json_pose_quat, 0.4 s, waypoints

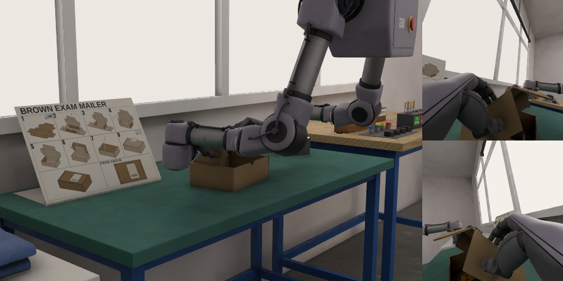R 444 -113 927, -20 88 -43, 69 44 58, 36, tips 15 22 124, 23 73 125, 5 74 125, -13 72 122, -33 72 110. L 442 109 927, -18 -88 -44, -69 43 -58, 37, tips 15 -21 124, 23 -73 125, 5 -74 126, -13 -73 122, -34 -73 110. Base. Camera -460 1498 1221, 54 -83 -16, -84 -55 0
{"right": {"position": [0.444, -0.113, 0.927], "rotation": [0.276, -0.272, -0.802, -0.454], "gripper": 0.036, "thumb": [0.015, 0.022, 0.124], "index": [0.023, 0.073, 0.125], "middle": [0.005, 0.074, 0.125], "ring": [-0.013, 0.072, 0.122], "little": [-0.033, 0.072, 0.110]}, "left": {"position": [0.442, 0.109, 0.927], "rotation": [0.270, 0.279, -0.801, 0.455], "gripper": 0.037, "thumb": [0.015, -0.021, 0.124], "index": [0.023, -0.073, 0.125], "middle": [0.005, -0.074, 0.126], "ring": [-0.013, -0.073, 0.122], "little": [-0.034, -0.073, 0.110]}, "base": [0.000, 0.000, 0.000]}

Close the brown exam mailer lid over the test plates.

{"right": {"position": [0.443, -0.113, 0.926], "gripper": 0.039, "thumb": [0.015, 0.020, 0.124], "index": [0.023, 0.074, 0.125], "middle": [0.005, 0.075, 0.125], "ring": [-0.013, 0.074, 0.122], "little": [-0.034, 0.075, 0.110]}, "left": {"position": [0.442, 0.109, 0.926], "rotation": [0.271, 0.280, -0.800, 0.456], "gripper": 0.039, "thumb": [0.015, -0.019, 0.124], "index": [0.023, -0.074, 0.125], "middle": [0.005, -0.073, 0.125], "ring": [-0.013, -0.074, 0.122], "little": [-0.034, -0.075, 0.110]}}
